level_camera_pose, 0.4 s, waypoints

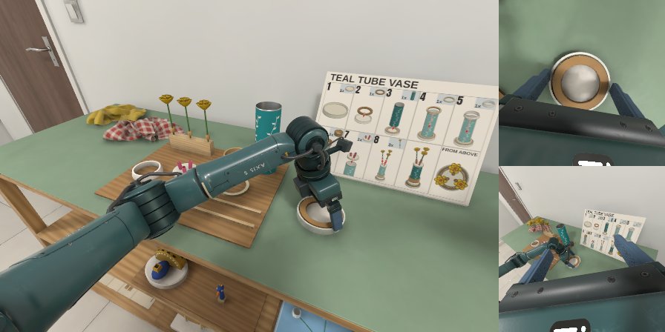R 378 -39 137, -26 29 92, 96 -5 29, 110. L 174 384 390, 34 93 10, 26 0 -96, 107. Base. Head 14 34. Camera 417, 0 56 83, 100 0 0
R594490284474529592596495529110 L544596348534593510526500404107 B500500500 E500500

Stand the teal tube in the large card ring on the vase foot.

L544593348535593509527499404107
